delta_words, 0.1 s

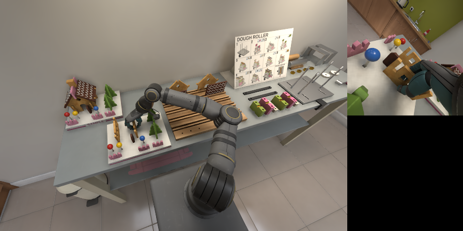R -187 569 374, -6 100 -1, -95 -6 -32, 13, tips 11 28 104, 17 52 105, 3 53 105. Base. Head -18 52. Camera 1468, 0 79 62, 100 0 0

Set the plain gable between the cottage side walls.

R right 0 open 3t501498500i500501500m500500500 B500500500
